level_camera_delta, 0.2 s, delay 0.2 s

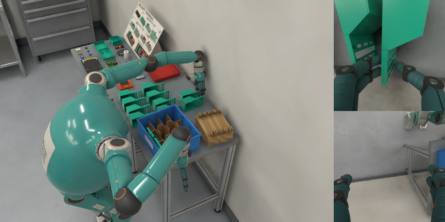R 53 1159 818, -1 100 0, -34 0 94, 126, tips 0 -75 146, 12 74 147, -12 74 147. L 202 1366 1560, 7 96 -25, -35 26 90, 20, tips 0 19 146, 12 -18 147, -12 -18 146. Base. Camera 2201, 0 70 72, 100 0 0

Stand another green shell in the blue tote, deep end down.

R500500500 L499519502500500500499t500500500i500500500m500500500 B500500500
